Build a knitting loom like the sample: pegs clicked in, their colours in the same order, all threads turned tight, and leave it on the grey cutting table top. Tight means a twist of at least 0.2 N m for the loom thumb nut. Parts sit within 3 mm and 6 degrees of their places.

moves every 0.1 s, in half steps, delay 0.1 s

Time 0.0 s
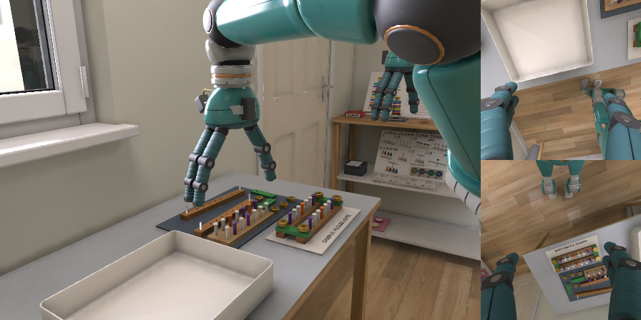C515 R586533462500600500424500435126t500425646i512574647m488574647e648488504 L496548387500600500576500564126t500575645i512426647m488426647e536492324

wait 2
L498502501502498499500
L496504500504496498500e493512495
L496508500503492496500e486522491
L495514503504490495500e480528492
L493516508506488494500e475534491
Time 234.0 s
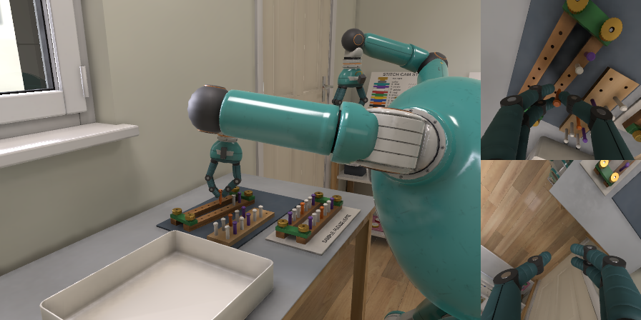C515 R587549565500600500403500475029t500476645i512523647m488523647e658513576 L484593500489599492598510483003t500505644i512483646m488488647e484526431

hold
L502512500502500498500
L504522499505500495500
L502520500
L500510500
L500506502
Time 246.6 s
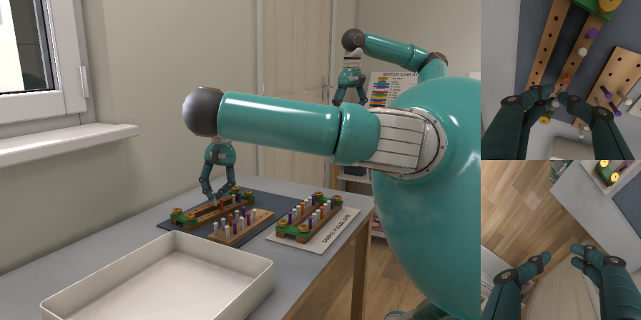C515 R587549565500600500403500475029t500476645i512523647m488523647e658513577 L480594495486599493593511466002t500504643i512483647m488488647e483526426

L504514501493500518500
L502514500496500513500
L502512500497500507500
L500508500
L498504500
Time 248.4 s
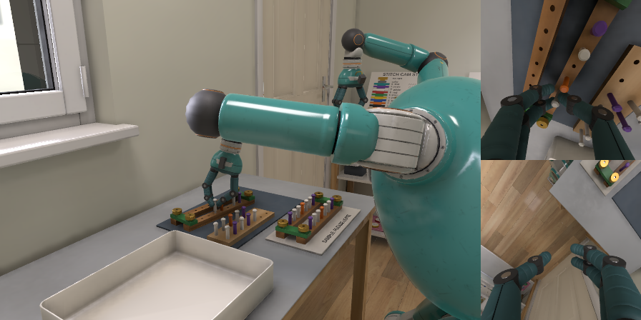C515 R587549565500600500403500475029t500476645i512523647m488523647e658513576 L481599495476596489592519465002t500504642i512483647m488488647e484528430

L500508500
L500510500
hold
hold
hold
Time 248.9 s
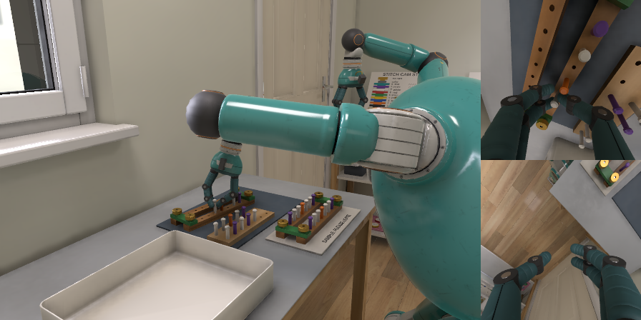C515 R587549565500600500403500475029t500476645i512523647m488523647e658513576 L481600496476596489592519465001t500503642i512483647m488488647e484528430

Lt500505500i500496500m500497500
hold
Lt500504499m500497499
L500502500t500505500m500497499
Lt500508502m500496500
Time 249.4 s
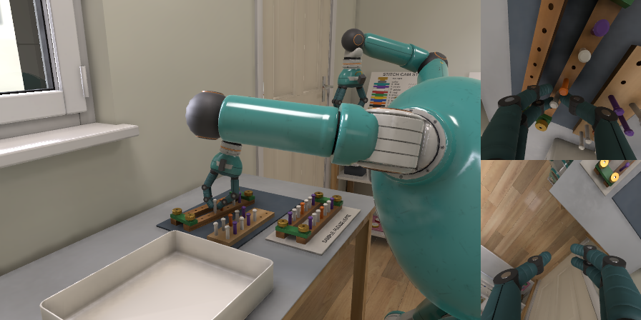C515 R587549565500600500403500475029t500476645i512523647m488523647e658513577 L481600495476597489592519465009t500508641i512479647m488485647e483528430

Lt500510504m500495501
Lm500496500
Lm500497500
Lt500502501
hold
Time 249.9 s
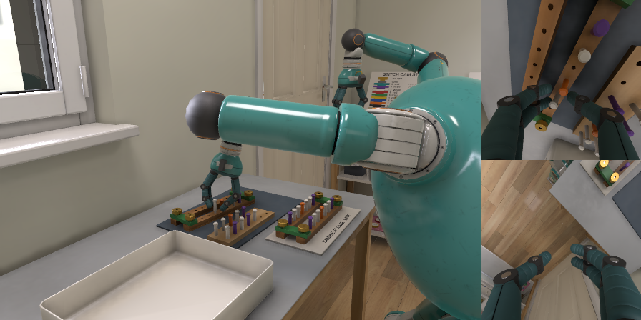C515 R587549565500600500403500475029t500476645i512523647m488523647e658513576 L481600495476597489592519465022t500518645i512479647m488479647e483528430

hold
L500486500504500491500t500502500i500502500m500502500
L498472498510500480500
L495462497514500469500
L491458498514500467500
L473470506510500478500
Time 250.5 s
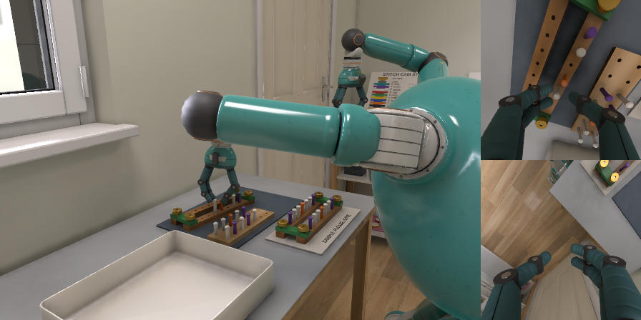C515 R587549565500600500403500475029t500476645i512523647m488523647e658513576 L480593495496600498594503466023t500520645i512481647m488481647e482528422

L459490508
L467506507
L482510504
L494510499
L501508496
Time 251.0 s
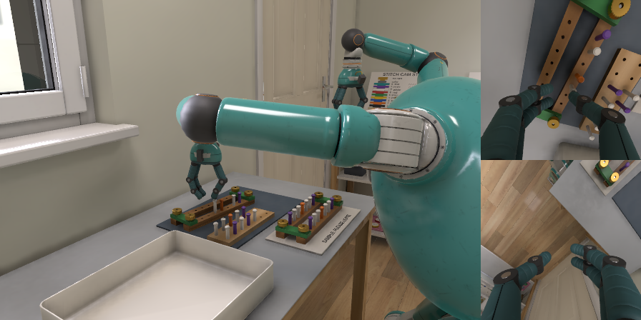C515 R587549565500600500403500475029t500476645i512523647m488523647e658513576 L473593497500600500594500466022t500520645i512481647m488481647e482529423

L503510495
L502512498
L500514498
L500516498t500502502
L502518498t500503502
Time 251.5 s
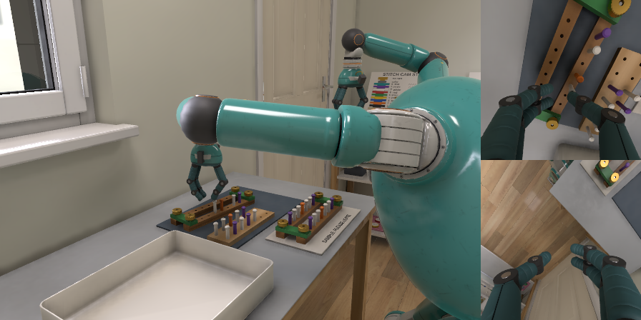C515 R588549565500600500403500475029t500476645i512523647m488523647e658513576 L474593496500600500594500466020t500517644i512481647m488481647e482529422

L502518498
Lt500506503
hold
Lt500507504
Lt500507503
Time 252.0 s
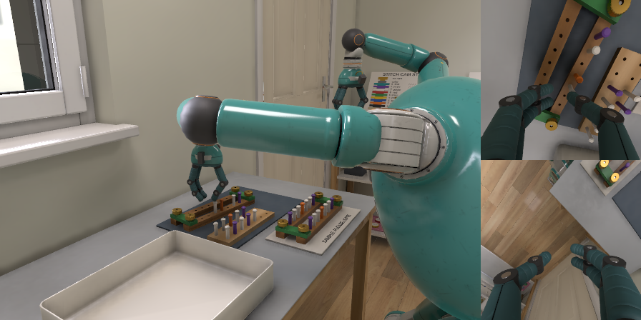C515 R588549565500600500403500475029t500476645i512523647m488523647e658513577 L474594496500600500594500466021t500519645i512481647m488481647e482530422

L500512498
Lt500506502
L502510498t500501501i500501500m500501500
L505496497i500502500
L517482493500498500500
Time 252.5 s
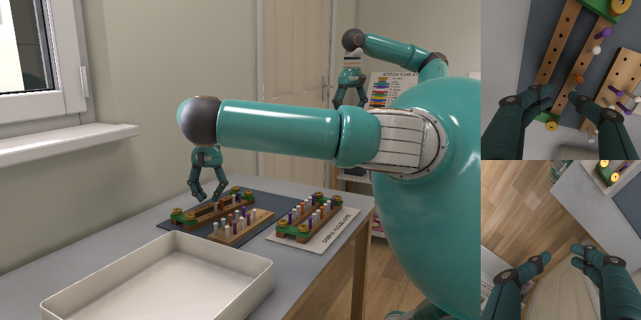C515 R587549565500600500403500475029t500476645i512523647m488523647e658513576 L475594496500600500594500466021t500520646i512481647m488482647e482530422

L546478487500490502500m500501500e500476482
L575486479500484502500t500499499e500476482
L589496474500482500500
L587502474500484498500
L565506481500488498500t500499500
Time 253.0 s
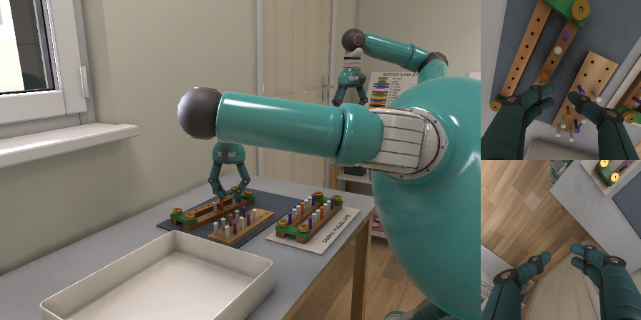C515 R587549565500600500403500475029t500476645i512523647m488523647e658513576 L493591490500600500598501479020t500519646i512482647m488482647e482525417

L546512487500490498500
L523514493
L506512499
hold
hold
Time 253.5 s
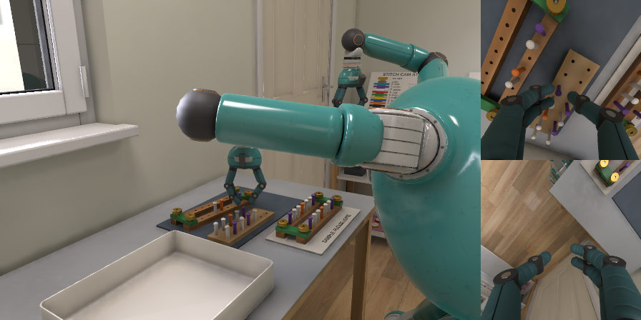C515 R587549565500600500403500475029t500476645i512523647m488523647e658513576 L500594489500600500599500483019t500519646i512483647m488482647e481526417

L500502500
hold
hold
hold
L500518500
L500534500
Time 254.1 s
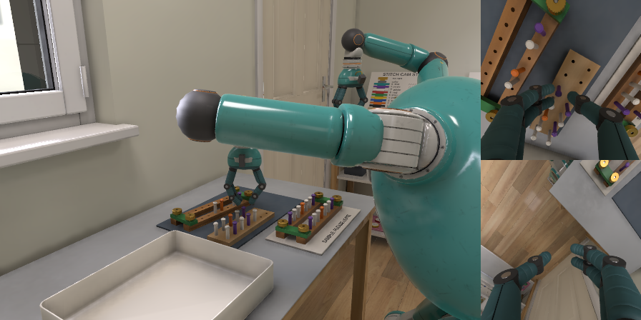C515 R587549565500600500403500475029t500476645i512523647m488523647e658513576 L500594489500600500599500483019t500518646i512483647m488482647e481527417

L500532500
L498520502
L500510500
L500504500
L500502500
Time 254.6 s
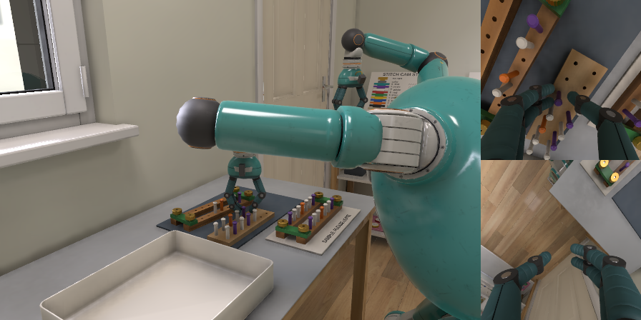C515 R587549565500600500403500475029t500476645i512523647m488523647e658513576 L500600489500600500599500483019t500518646i512483647m488482647e481530417

hold
hold
hold
Lt500493500m500505500
hold
Lt500493499m500505499
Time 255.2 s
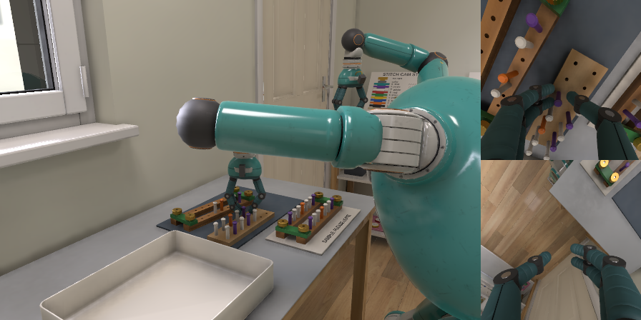C515 R587549565500600500403500475029t500476645i512523647m488523647e658513576 L500601489500600500599500483013t500514646i512483647m488485647e481530418

Lt500492498m500506499
Lm500506499
Lm500506499
Lt500494498m500507498
Lt500493497m500508497
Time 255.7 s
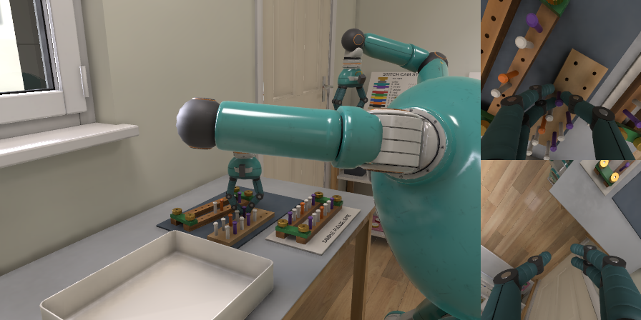C515 R587549565500600500403500475029t500476645i512523647m488523647e658513576 L500601489500600500599500483005t500508645i512483647m488489647e481530417

Lt500491497
Lt500491496
hold
Lm500508497
L500498500
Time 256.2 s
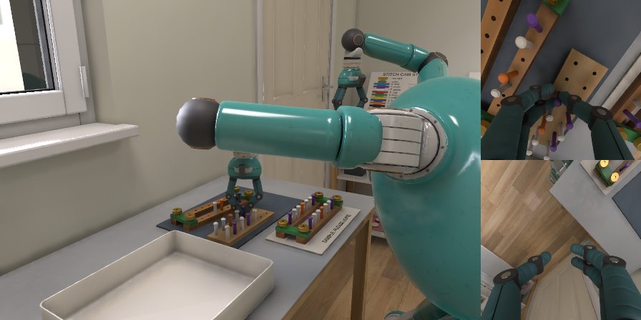C515 R587549565500600500403500475029t500476645i512523647m488523647e658513576 L500601489500600500599500483003t500505644i512483647m488488647e481530417

L500486500
L500470500e502480498
L500448500e503468495
L492432500498500502500e505462497
L457440498495500507500
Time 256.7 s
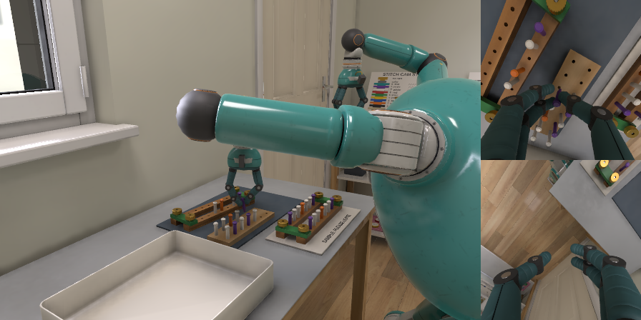C515 R587549565500600500403500475029t500476645i512523647m488523647e658513577 L499590489500600500599500483003t500505644i512483647m488488647e482524417

L422466495492500510500
L401488493490500512500
L396500492489500516500
L419520494491500514500
L446536497494500509500
